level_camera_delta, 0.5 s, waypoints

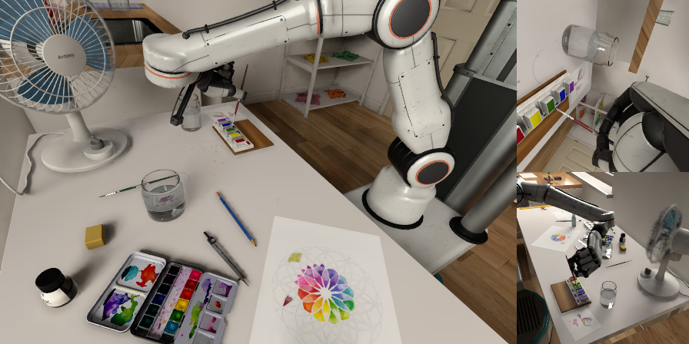R -29 296 719, 79 44 42, -50 9 86, 0, tips 24 56 155, 27 77 156, 9 64 89, -15 61 80, -31 57 75. Base. Camera 436, 4 63 77, 100 -7 0

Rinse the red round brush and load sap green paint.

R498508498501501501500t501505497i501495497r501500500l501500500 B500500500
